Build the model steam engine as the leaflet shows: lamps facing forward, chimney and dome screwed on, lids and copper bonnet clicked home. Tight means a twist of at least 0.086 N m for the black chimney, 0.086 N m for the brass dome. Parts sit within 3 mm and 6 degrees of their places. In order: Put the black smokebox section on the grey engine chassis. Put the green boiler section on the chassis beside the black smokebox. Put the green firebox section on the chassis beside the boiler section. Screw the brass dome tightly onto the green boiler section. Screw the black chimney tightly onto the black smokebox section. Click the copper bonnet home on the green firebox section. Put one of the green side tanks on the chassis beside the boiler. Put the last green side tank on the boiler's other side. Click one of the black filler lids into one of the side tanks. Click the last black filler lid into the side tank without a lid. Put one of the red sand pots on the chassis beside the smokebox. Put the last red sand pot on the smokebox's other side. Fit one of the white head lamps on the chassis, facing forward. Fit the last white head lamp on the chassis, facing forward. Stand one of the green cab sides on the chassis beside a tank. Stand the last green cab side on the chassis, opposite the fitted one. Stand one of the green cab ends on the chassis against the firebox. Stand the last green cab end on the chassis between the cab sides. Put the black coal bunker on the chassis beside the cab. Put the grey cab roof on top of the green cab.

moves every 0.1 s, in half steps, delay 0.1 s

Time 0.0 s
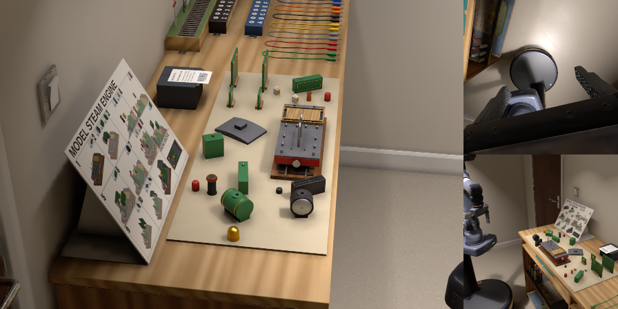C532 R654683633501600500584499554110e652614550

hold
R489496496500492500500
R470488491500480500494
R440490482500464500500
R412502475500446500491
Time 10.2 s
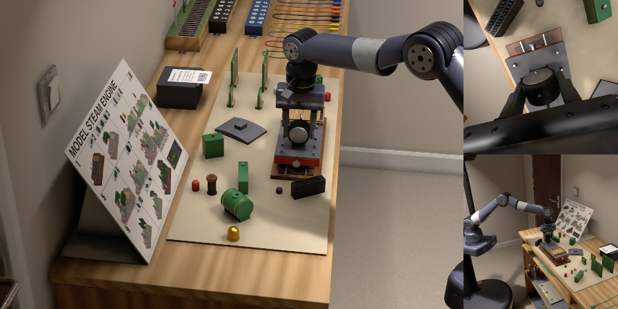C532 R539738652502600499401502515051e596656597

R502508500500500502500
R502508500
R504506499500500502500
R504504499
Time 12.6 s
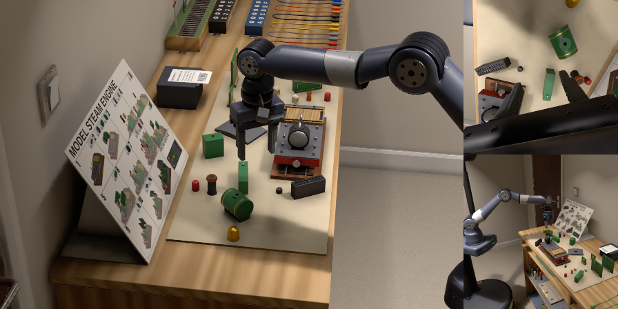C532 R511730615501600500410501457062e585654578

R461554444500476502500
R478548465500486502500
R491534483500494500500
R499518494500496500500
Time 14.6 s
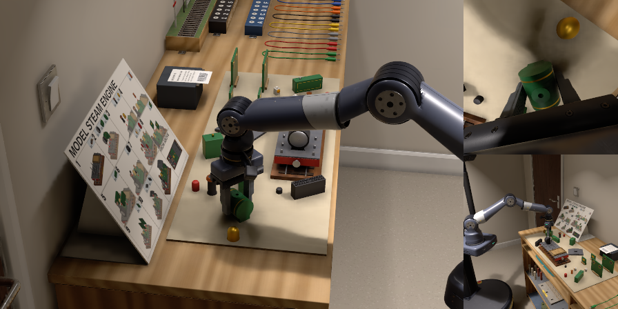C532 R501755603501600501420501440047e575667573

R502498500500500500490
R502498500500500500490
R504492501500500502490
R505470503500502502500
R508446511500504500500
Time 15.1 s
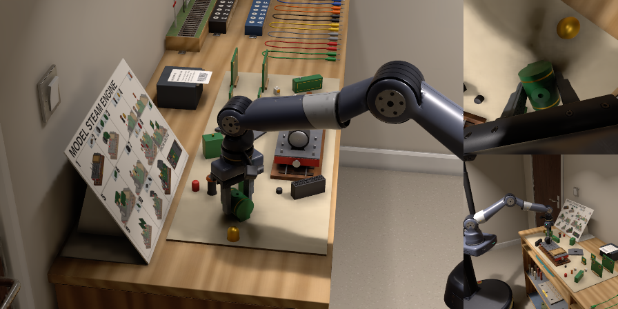C532 R502754603500600501420501440047e575666573

R521428527500510500500
R532422545500516500500
R542424562500522500500
R545440567498526500500
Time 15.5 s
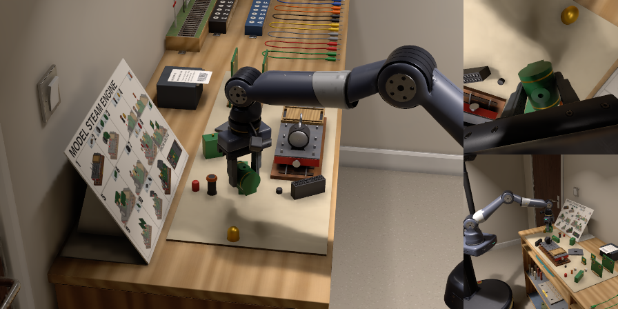C532 R508737612500600501413501450047e582658577

R550448574500528500500
R553450578500528500500
R553456578500528500500
R553462580500530500500
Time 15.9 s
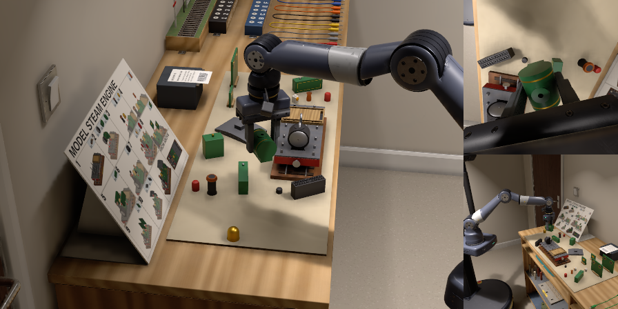C532 R518727629500600500405500470047e589654584

R553470580500530500500
R556472583502530500500
R558476585502530500500
R558480583500532500500
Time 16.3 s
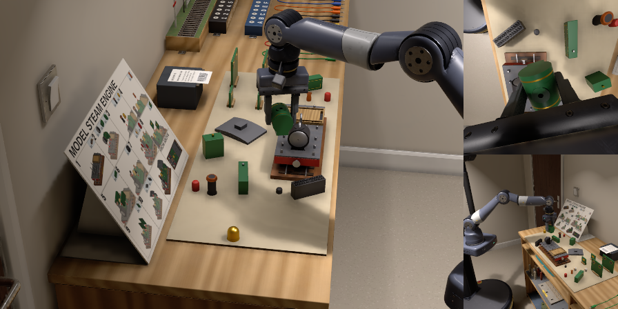C532 R528722644500600501401500489047e593654590

R553488582500530500500
R548498573500526500500
R536510552500520500500
R522514531500512500500
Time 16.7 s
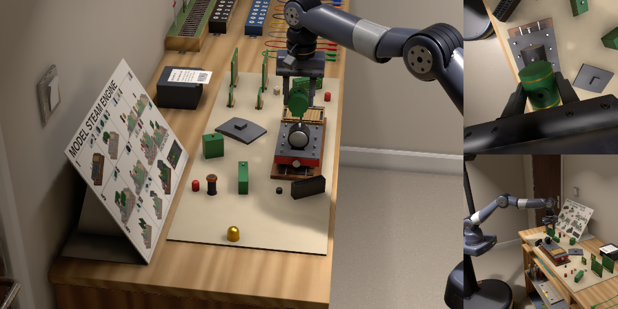C532 R539721661500600500401500511047e597658599

R510510510
hold
R502496500502500500500
R502496500
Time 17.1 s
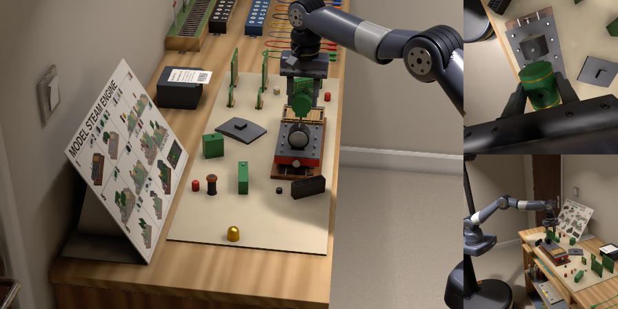C532 R541723664501600500401501515047e598660602

hold
hold
R502498498
R502502498
R502506498
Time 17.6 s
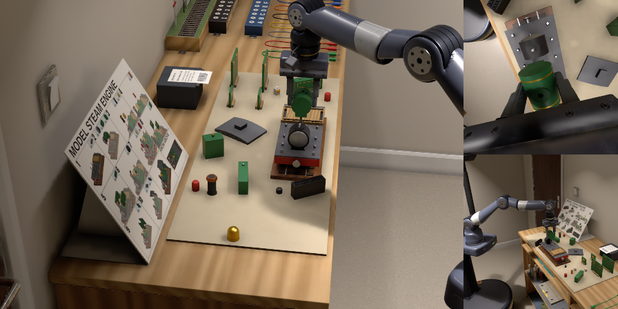C532 R541723664501600501401501515047e598660602

R502508498
R502508498498500498500
R500506500493500495500
R500506502488500492500
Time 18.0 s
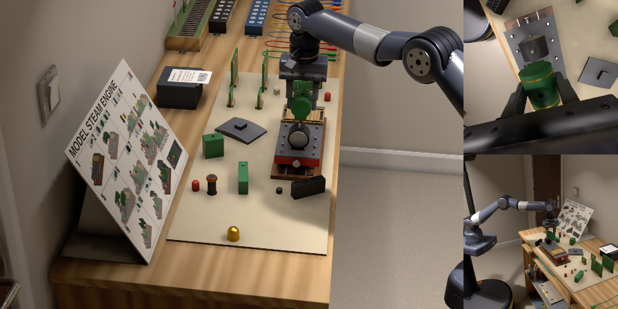C532 R541725664502600500401502515047e598661602

R500506502491500494500
R502506502493500495500
R502506500
R502508500
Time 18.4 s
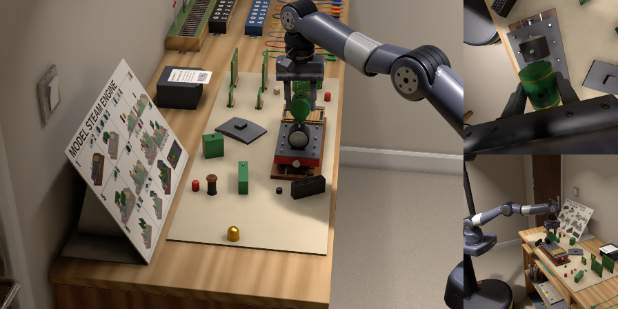C532 R540727664507599493401508514047e594674606

R502504500505500503500
R502506500507500507500
R502506498510500508500
R502508498509500506500
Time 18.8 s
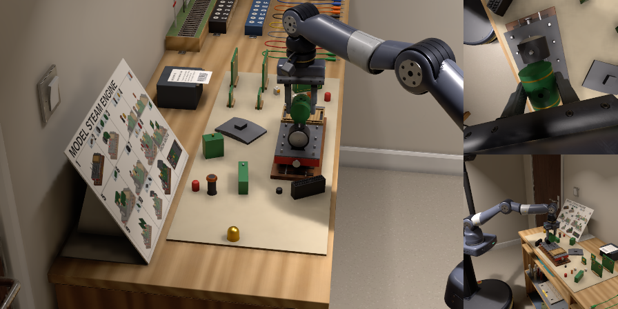C532 R540729664504600496401504514047e595668605

R502506498507500503500
R502506500
R502508500
R502508500
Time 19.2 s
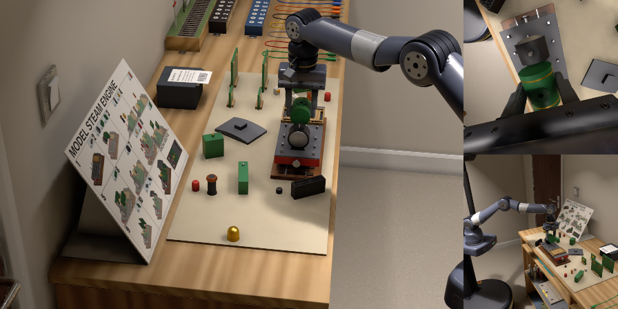C532 R540731664502600500401502514047e597663603

R502508500
R502508500
R502510500
R502508500
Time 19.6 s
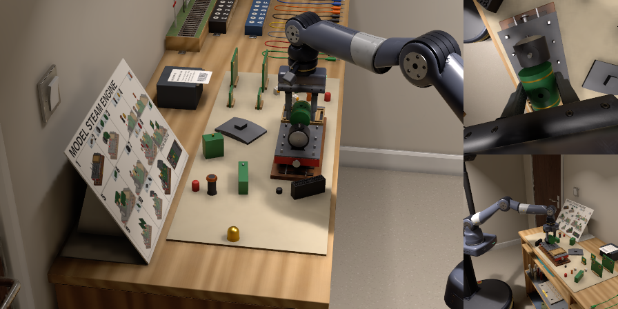C532 R541733664502600500401502514047e597663603

R502508500
R502508500
R502510500
R502508500
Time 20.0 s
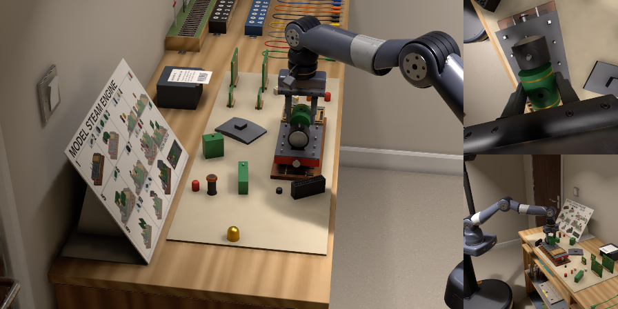C532 R541735664502600500401502514047e596664603

R502508500
R502508500
R502508500
R502508500
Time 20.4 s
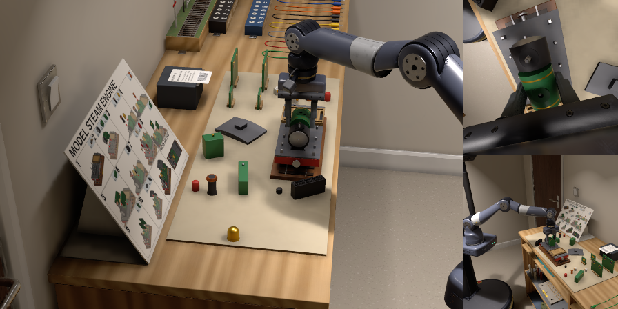C532 R541738664502600500401502514047e596664603

R502508500
R502508500
R502508500
R504508499500500502500
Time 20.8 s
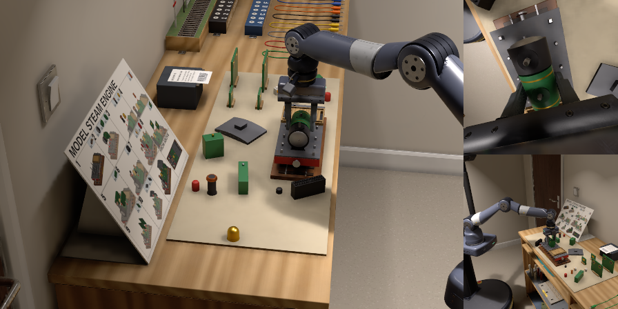C532 R541740664502600500401502514047e596665603

R504504499
R504500499500502502500
hold
R504500499500500500500
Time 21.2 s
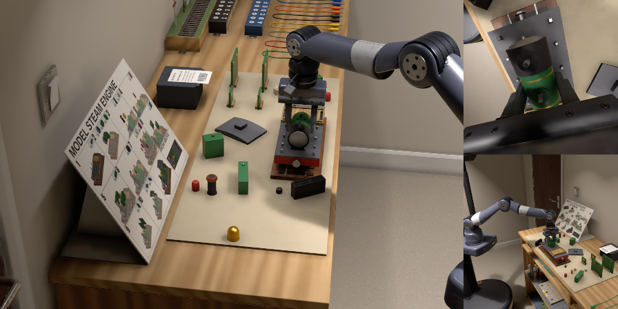C532 R541741664501600500401501515047e596664603

R504500499500500500510
R504500499500500500505
hold
R502482498
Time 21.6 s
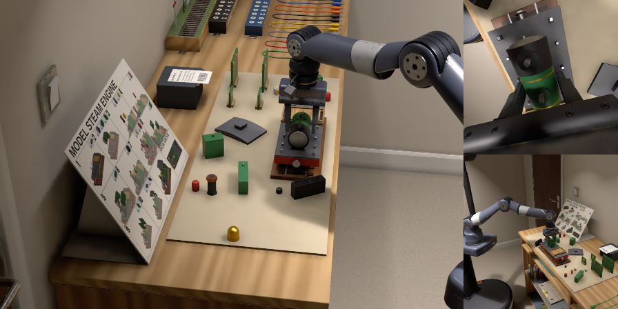C532 R541741664501600500401501515052e597664603

R502458498
R499444496
R499446492500498500500
R488450468500494500500
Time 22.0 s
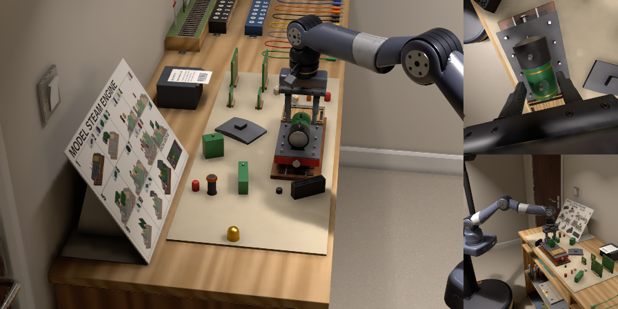C532 R540731663501600500401501515052e597661602

R476458433500492500503
R462462403500488500500
R457470386500486500500
R457480384500486500500
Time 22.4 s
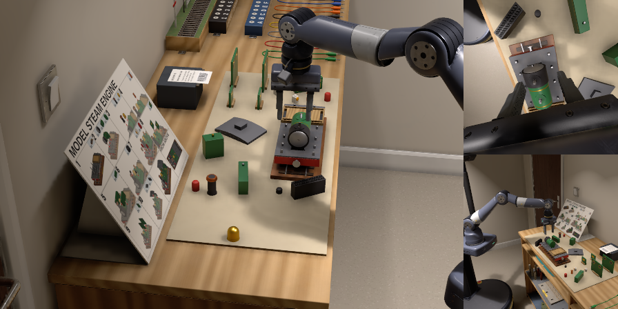C532 R534724647501600501400501507055e597653594

R454484382500484500504
R454488378498484500500
R454492380498486500500
R454496382500484500500
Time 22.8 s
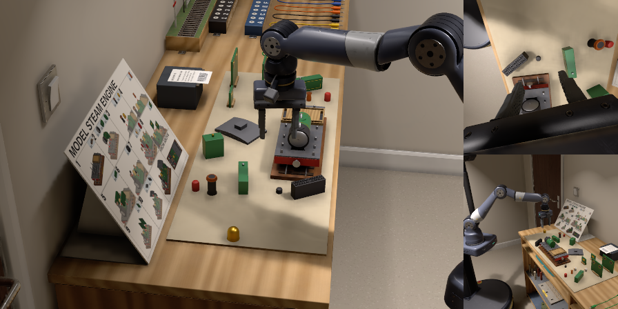C532 R523721622501600501400501496059e594645580

R454502378500484500503
R456508380498486500500
R456512382498486500500
R455524384498484500500
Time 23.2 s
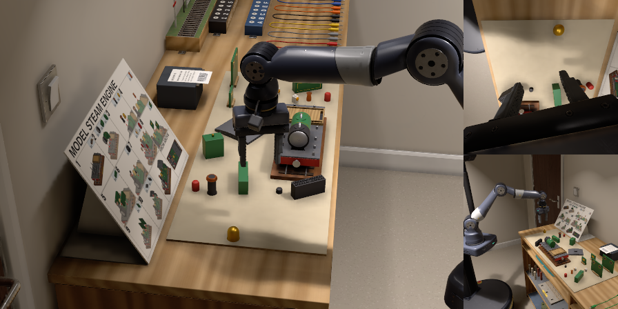C532 R511723592501600501401501483062e588644565

R455534384500484502500
R464550401500488502500
R471564418498490500500
R480566447498492500500
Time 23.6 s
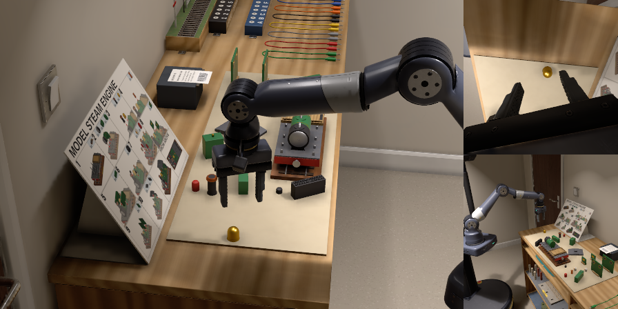C532 R502734570501600501404501473062e581650556

R491552473
R501530492
hold
hold
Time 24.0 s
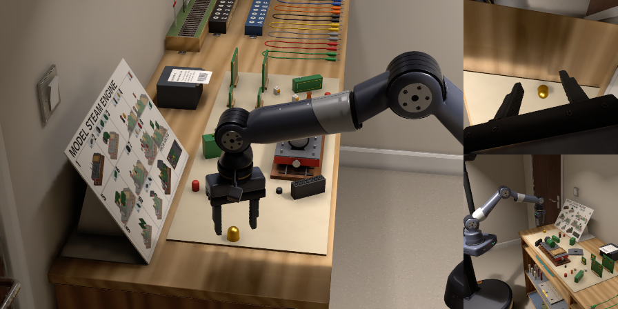C532 R501742567501600501404501471062e578653555

hold
R502498500
B501500500
B506497500
B514493500
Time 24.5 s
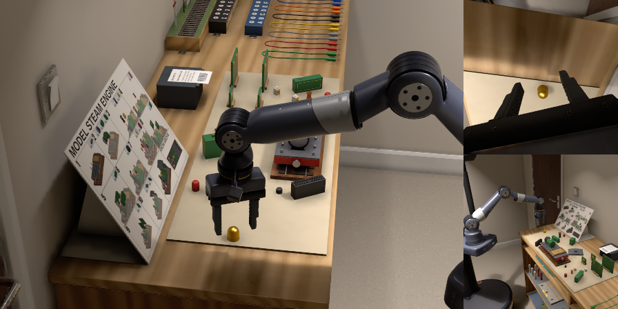C532 R500742567500600501404501471062e578653555

B523488500
B532484500
B540481499
B547477499
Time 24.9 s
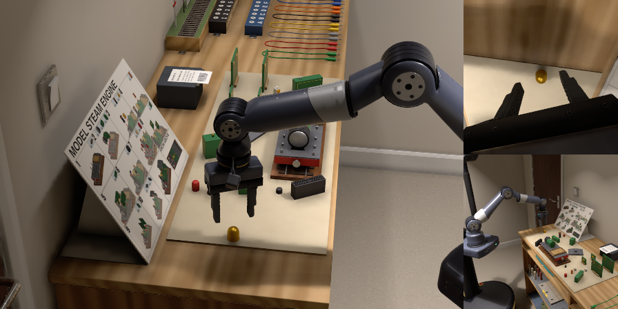C532 R499742582500600501404500472062e577653570

B551475500
B555473500
B559471500
B561470499
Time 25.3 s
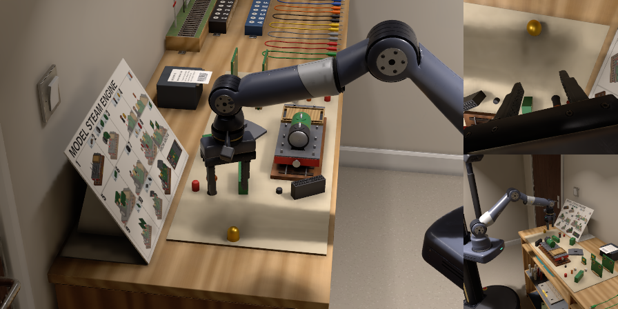C532 R496742605500600501404501472062e574653590

B561470499
B560471500
B557472500
B554473499
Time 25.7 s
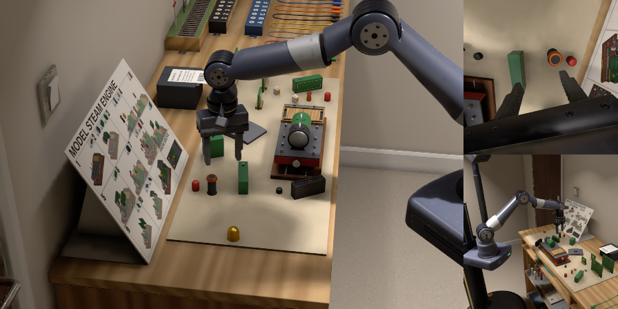C532 R492742635500600500404501472062e571653619

B549476499
B542480500
B535483500
B527486500
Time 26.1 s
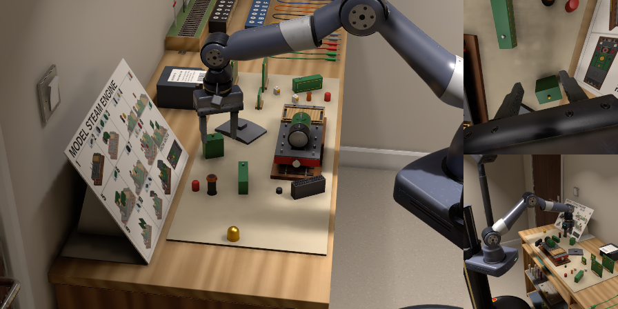C532 R489742659500600500404501472062e567653647

B519491500
B510496500
hold
hold
